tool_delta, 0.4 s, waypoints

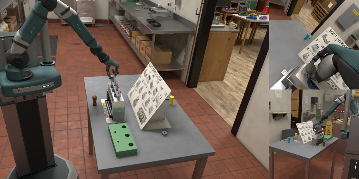R -98 663 1358, 1 100 1, 92 -1 39, 12, tips 9 26 125, 20 63 126, 7 44 72. Base. Camera 1714, 4 49 87, 100 -7 0

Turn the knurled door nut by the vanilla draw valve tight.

R500500500500500500504t508496500i495504500m500500499 B500500500
